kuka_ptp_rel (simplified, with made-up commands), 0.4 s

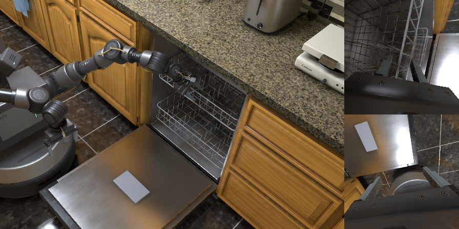R joints 155 -12 -133 86 -27 67 -158, 455 41 376, 0 0 -100, 0 -100 0, 110. L joints -40 144 27 49 -67 15 86, 637 679 415, 42 51 -75, 0 -83 -56, 49. Torso joints 25. Camera 1345 -335 1570, -44 52 -73, 71 70 8

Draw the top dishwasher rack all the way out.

L: PTP_REL {A1 -0.03, A2 0.00, A3 -0.07, A4 -0.03, A5 0.02, A6 0.05, A7 -0.10}
L: GRIP(9.3)
